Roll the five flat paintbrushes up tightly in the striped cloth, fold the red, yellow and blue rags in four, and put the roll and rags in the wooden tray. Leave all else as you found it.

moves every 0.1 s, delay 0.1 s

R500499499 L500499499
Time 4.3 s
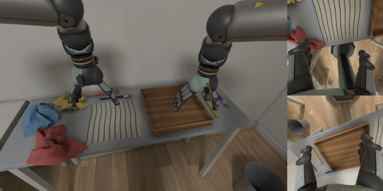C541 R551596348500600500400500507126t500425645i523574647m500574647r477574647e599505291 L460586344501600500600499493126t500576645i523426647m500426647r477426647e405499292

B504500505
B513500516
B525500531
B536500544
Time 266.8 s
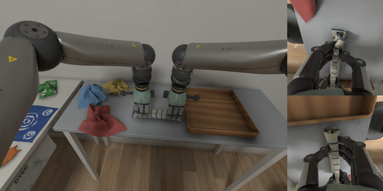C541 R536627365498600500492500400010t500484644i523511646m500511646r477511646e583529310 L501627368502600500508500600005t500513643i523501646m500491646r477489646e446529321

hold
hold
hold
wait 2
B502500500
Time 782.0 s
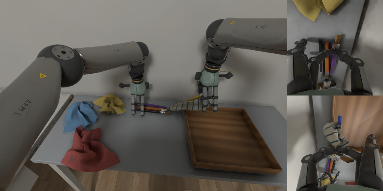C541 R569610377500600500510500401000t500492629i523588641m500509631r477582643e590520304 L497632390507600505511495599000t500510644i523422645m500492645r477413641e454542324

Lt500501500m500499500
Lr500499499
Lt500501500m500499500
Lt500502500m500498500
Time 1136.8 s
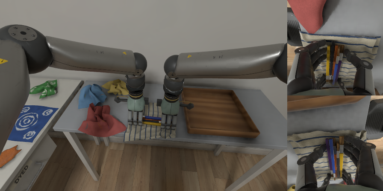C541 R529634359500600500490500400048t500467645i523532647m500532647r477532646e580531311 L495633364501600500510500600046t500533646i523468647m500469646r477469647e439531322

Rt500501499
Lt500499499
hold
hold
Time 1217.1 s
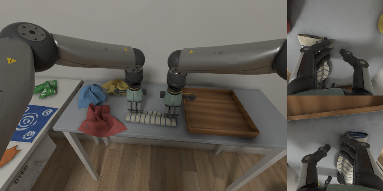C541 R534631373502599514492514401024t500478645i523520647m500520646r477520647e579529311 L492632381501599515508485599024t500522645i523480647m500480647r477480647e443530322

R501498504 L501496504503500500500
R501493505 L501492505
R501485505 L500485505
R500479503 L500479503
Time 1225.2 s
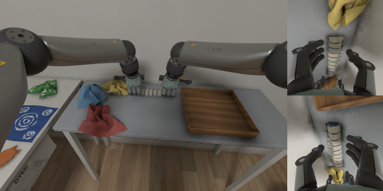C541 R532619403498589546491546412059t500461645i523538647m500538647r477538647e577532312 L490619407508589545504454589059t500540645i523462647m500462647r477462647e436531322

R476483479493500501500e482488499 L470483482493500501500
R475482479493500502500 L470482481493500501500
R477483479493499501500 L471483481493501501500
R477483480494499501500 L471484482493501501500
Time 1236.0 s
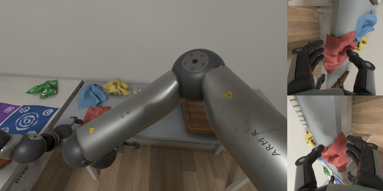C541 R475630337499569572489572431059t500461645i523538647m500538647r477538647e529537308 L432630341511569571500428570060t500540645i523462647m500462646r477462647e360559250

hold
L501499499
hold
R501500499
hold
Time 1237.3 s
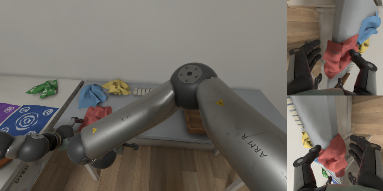C541 R473638340500569572489572431078t500452645i523547647m500547647r477547647e529544309 L430636344512569571499428570077t500548645i523453647m500453647r477453647e360559251

R503510516t500499500e506510503 L502509514e504498519
R503505518 L503504516e503501517
R503501516 L502502514
R502499511 L501499510
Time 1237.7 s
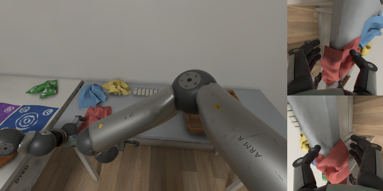C541 R474642347501569573488572432080t500451645i523548647m500548647r477547647e531549310 L430640351512569571499428570079t500549645i523453647m500452647r477453647e361558259

R501499506 L501499506
R501499503
hold
hold
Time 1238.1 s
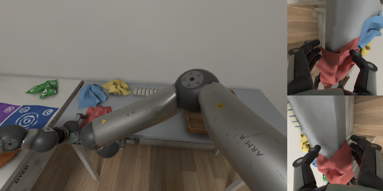C541 R474642350500569573488572432080t500451645i523548647m500548647r477547647e533549311 L431640353512569571499428570079t500549645i523453647m500452647r477453647e362558262

hold
R501497498 L501497499
R501496497 L501495498
R501493496499499501500 L501493497
R501490496 L500491497
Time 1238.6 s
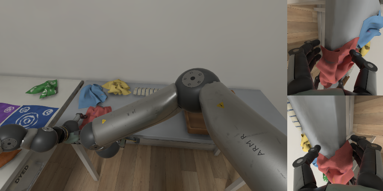C541 R474641350500569572488572432080t500451645i523548647m500548647r477547647e533549311 L431639353512569571499428570079t500549645i523453647m500452647r477453647e362558262

R501487495 L501488497
R500486494 L501487496
R500486493e498490498 L500486495
R500487492e495485496 L500486495
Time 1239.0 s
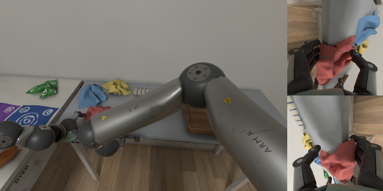C541 R474636348499570572488571431080t500451645i523548647m500548647r477548647e534545311 L430634352512569571499428570079t500549645i523453647m500452647r477453647e361558259

R500488493e496485496 L501487496
R500490494e496487496 L501490496
R501493496e496488496 L501493497
R501495497e496489496 L500495498
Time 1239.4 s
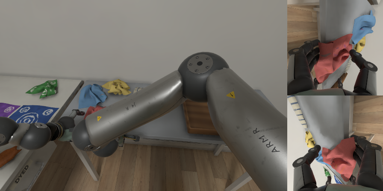C541 R474631346499570572488571431080t500451645i523548647m500548647r477548647e533539310 L430629350512569571499428570079t500549645i523453647m500452647r477453647e361557257

hold
L501498499
hold
hold
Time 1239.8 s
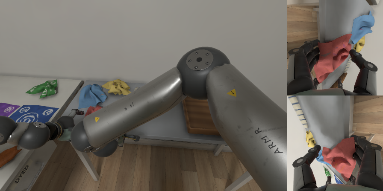C541 R474631345499570572489571431080t500451645i523548647m500548647r477548647e532536309 L430629350512569571499428570079t500549645i523453647m500452647r477453647e361557256

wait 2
R501500498t500504500i500497500m500496500r500497500 L501500498t500496500i500504500m500504500r500503500
R500500497t500505500i500496500m500495500r500496500 Lt500494500i500505500m500505500r500505500
R500501497i500496500m500495500r500496500 L501501497i500505500m500505500
R500501497i500495500m500495500r500496500 L500501497t500497500i500505500m500505500r500505500
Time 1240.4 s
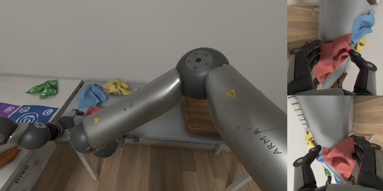C541 R474631345499570572488571431073t500454645i523545647m500544647r477545647e531536309 L430629350512569571499428570072t500545645i523456647m500456646r477456647e361557256

R501501497t500502500i500495500m500495500r500496500 L501501497t500497500i500505500m500505500r500505500
R501501497t500502500i500495500m500495500r500495500 L501500498t500496500i500505500m500505500r500505500
R500501498t500504500i500495500m500495500r500495500 L501500498t500496500i500505500m500505500r500505500
R500501498t500505500i500495500m500495500r500495500 L501501498t500495500i500505500m500505500r500505500
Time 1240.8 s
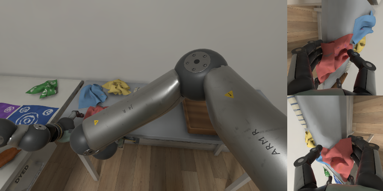C541 R474632344499570572488571431066t500456645i523540647m500539647r477540647e531537309 L430630349512569571499428570063t500542645i523462647m500461647r477461647e361557256

R500501497i500495500m500495500r500495500 L501501497t500495500i500505500m500505500r500505500
R501501497t500505500i500495500m500495500r500495500 L501501497t500495500i500505500m500505500r500505500
R501501497t500505500i500495500m500495500r500495500 L501501496t500495500i500505500m500505500r500505500
R501501497t500505500i500495500m500495500r500494500 L501501496t500495500i500505500m500505500r500505500
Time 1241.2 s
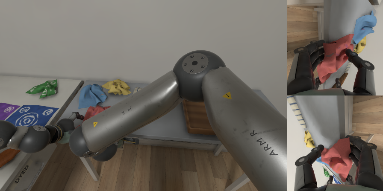C541 R474633343499570572489571431055t500461645i523534647m500533647r477535647e530538308 L430631348512569571499428570052t500537645i523467647m500467647r477467647e361558255

R500501497t500505500i500495500m500495500r500494500 L501501497t500495500i500505500m500505500r500505500
R500501497t500505500i500494500m500495500r500494500 L501501497t500495500i500505500m500505500r500505500
R501502497t500505500i500494500m500495500r500494500 L500502497t500495500i500505500m500505500r500505500
R501502496t500505500i500494500m500495500r500494500 L500502497t500495500i500505500m500505500r500505500
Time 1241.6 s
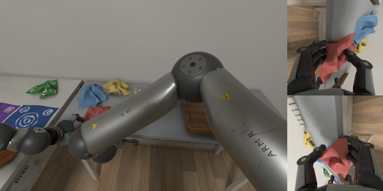C541 R474634342499570572488571431044t500466645i523528647m500528647r477528647e529538308 L431632347512569571499428570041t500532645i523473647m500473647r477472647e360558255

R500501496t500505500i500494500m500495500r500494500e500505501 L501501497t500494500i500505500m500505500r500505500
R500501497t500506500i500494500m500495500r500494500e501508502 L501500497t500494500i500505500m500505500r500505500
R501502497t500506500i500494500m500495500r500494500 L501501497t500494500i500505500m500505500r500505500
R501502497t500506500i500494500m500495500r500494500 L501501497t500494500i500505500m500505500r500505500
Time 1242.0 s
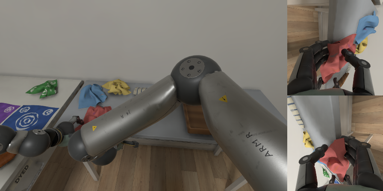C541 R473635341499570572488571431032t500472645i523521647m500522647r477521647e529540309 L430633346512569571499428570029t500525645i523479647m500478647r477478647e360558254

R500501497t500506500i500494500m500495500r500494500 L500501497t500494500i500505500m500505500r500505500
R500501497t500506500i500494500m500495500r500494500e502507502 L500501497t500494500i500505500m500505500r500506500
R500501497t500506500i500494500m500495500r500494500 L501501497t500494500i500505500m500505500r500506500
R501502497t500506500i500494500m500495500r500494500 L502502497t500494500i500505500m500505500r500506500
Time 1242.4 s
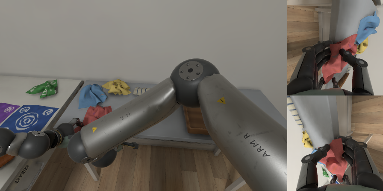C541 R473636340499570572488571431020t500479645i523514647m500516647r477514647e529542309 L430634345512569571499428570017t500519645i523485647m500484647r477484647e360558253

R501502497t500506500i500494500m500495500r500493500e500507501 L501502496t500494500i500505500m500505500r500506500
R500501496t500506500i500494500m500495500r500493500 L501501496t500494500i500505500m500505500r500506500
R500501497t500506500i500494499m500495500r500493499 L501500497t500494500i500505500m500505500r500506500
R500501497t500506500i500494499m500495500r500493499 L501501497t500494500i500505500m500505500r500506500
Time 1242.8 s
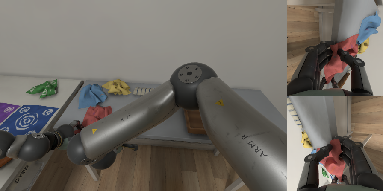C541 R473637339499570572488571431008t500485645i523507647m500510647r477506647e529544309 L431635344512569571499428570005t500512645i523490647m500490647r477491647e360559252

R501501498t500506500i500494500m500495500 Lt500494500i500506500m500505500r500506500
R501500498t500506500i500495500m500494500 Lt500494500i500506500m500506500r500506500
Rt500502499m500494500 Lt500493499i500506500m500507499r500505499
Rt500504499m500498499 Lt500496498i500501499m500504498r500502499
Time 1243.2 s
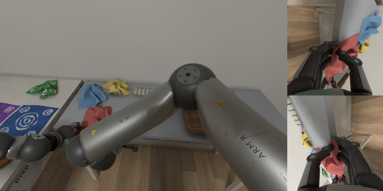C541 R473637339499569572488571431000t500488646i523501647m500506648r477501647e529545309 L431635344512569571499428570000t500509647i523496647m500491649r477498647e360559252

Rt500509496i500497498m500495497r500497498 Lt500490496i500504498m500508497r500504498
Rt500514494i500495498m500493497r500494498 Lt500486493i500505497m500511495r500506497
Rt500516492i500494497m500491496r500493497 Lt500483492i500507497m500513495r500507497
hold
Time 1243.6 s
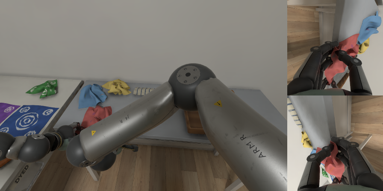C541 R473637339499569572488572431000t500489646i523497645m500506648r477497645e529545309 L430635344512569571499428570000t500508646i523501645m500491649r477503645e360559252

Rt500515493
hold
hold
hold
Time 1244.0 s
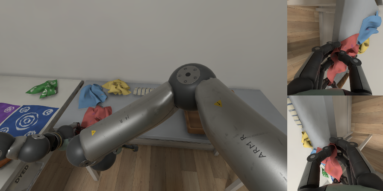C541 R473637339499569572488572431000t500491645i523494644m500507648r477494644e529545309 L430635344512569571499428570000t500507646i523505643m500490649r477506644e360559252

hold
hold
hold
hold
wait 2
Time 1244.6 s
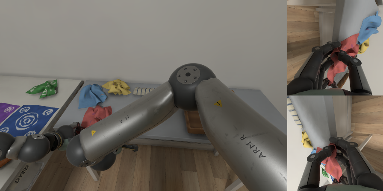C541 R473637339499569572488572431000t500491645i523494644m500507648r477494643e529545309 L430635344512569571499428570000t500507646i523505643m500490649r477506644e360559252

hold
R501497498 L500497499
R501492499e503492500 L500493498499500500500
R501483501498500501500e503480498 L501486498498500500500
R502476501497500501500e505469496 L501479499498500500500
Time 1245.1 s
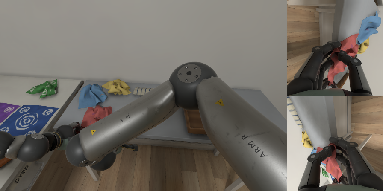C541 R473635339499569572488571431000t500493644i523494644m500508648r477494643e529543309 L430634343512570571499429570000t500507646i523505643m500490649r477506644e360559251

R503470504495499501500e509461494 L501473502496500500500
R504467507494499501500e514459493 L501469506494501501500
R505466509493499501500t500511495e522467496 L502468509492501501500
R506466510492499501500e524470496 L502467511491500501500
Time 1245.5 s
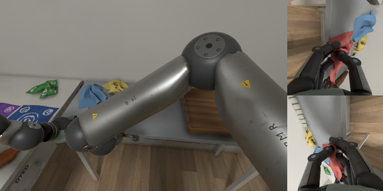C541 R474624341498574567488567426000t500493644i523494643m500508648r477494643e533527307 L431623345513573567499433574000t500506646i523505643m500489649r477506644e361556255

R506466510491499501500e523471494 L502466511491500501500
R505465510492499502500e523476495 L503465511492501501500
R507467510492500502500e523484497 L504466510492501501500
R508468511492500501500 L505467510492500501500
